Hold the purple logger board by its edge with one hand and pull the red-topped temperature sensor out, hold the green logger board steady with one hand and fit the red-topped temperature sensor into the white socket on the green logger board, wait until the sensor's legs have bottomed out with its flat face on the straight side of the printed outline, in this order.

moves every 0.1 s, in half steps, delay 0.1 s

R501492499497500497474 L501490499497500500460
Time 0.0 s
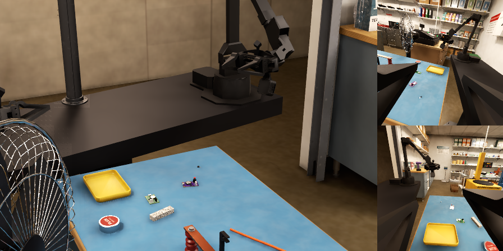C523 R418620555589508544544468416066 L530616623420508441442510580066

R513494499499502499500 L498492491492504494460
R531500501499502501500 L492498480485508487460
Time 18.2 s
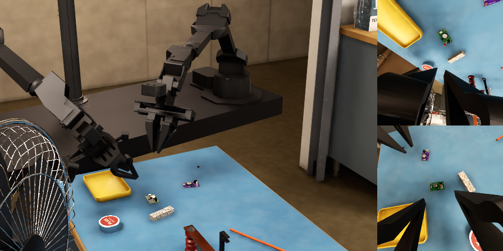C523 R465652539552582523548494413044 L479645552476582447591501459011

hold
R508458488495502491500
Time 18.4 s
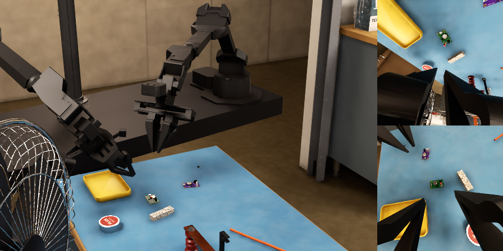C523 R465652539552582523549494413044 L479645552476582448591501459011

hold
hold
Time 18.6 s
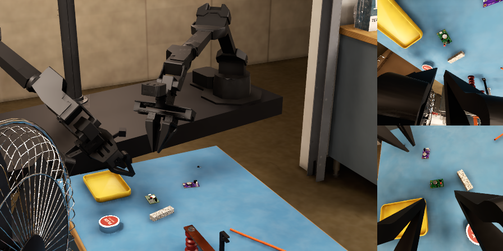C523 R465652539552582523549493413044 L479645552476582448591501459011

hold
hold
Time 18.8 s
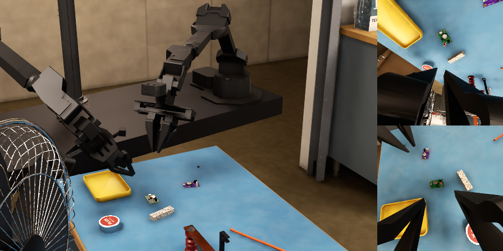C523 R465651539552582523549493413044 L479645552476582447591501459011

hold
hold
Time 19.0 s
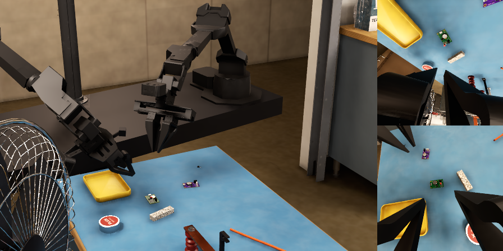C523 R465651539552582523549493413044 L479645552476582447591501459011

hold
hold
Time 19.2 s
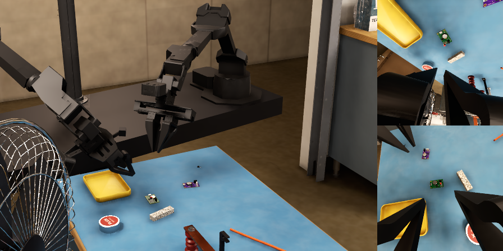C523 R465651539552582523549493413044 L479645552476582447591501459011

hold
hold
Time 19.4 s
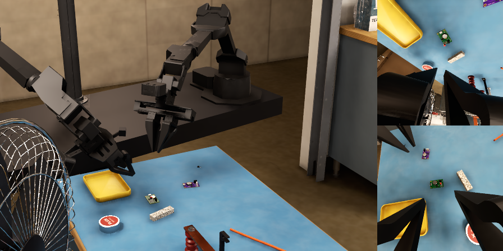C523 R465651539552582523549493413044 L479645552476582447591501459011

done
